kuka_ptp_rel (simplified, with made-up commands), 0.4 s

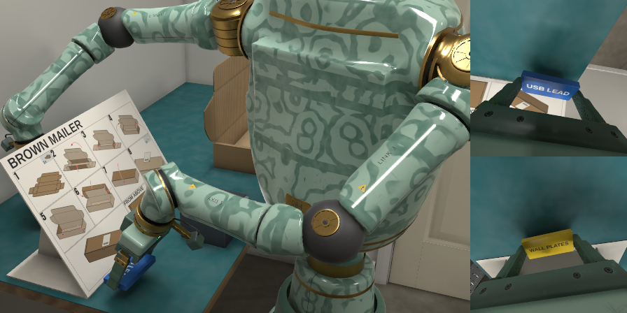R joints 76 78 -104 77 124 -73 -104, 369 -547 52, -8 15 -99, -89 -46 0, 89. L joints 55 -9 -81 75 65 -79 31, 393 -200 56, 14 -41 -90, 95 32 0, 98. Torso joints 351. Base. Camera 862 519 688, -65 -62 -43, -69 72 1

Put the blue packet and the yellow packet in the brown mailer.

R: PTP_REL {A1 4.18, A2 10.68, A3 3.40, A4 7.48, A5 3.03, A6 -4.41, A7 10.61}
R: GRIP(78.2)
L: PTP_REL {A1 4.09, A2 2.95, A3 1.47, A4 8.34, A5 4.94, A6 -7.98, A7 9.79}
L: GRIP(88.0)
SET_torso({t1 1.0})
